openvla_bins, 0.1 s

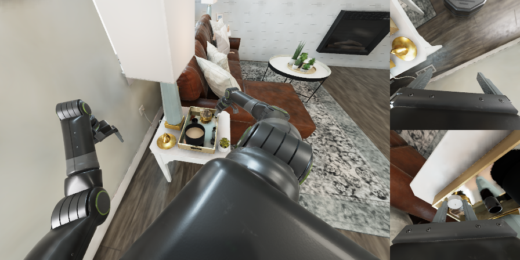R 163 -121 924, -23 42 88, -74 51 -44, 36. L -380 78 569, 0 65 76, -66 57 -49, 110. Camera 1354, 0 -65 -76

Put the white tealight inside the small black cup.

109 130 125 128 118 118 79 128 128 128 128 128 128 255
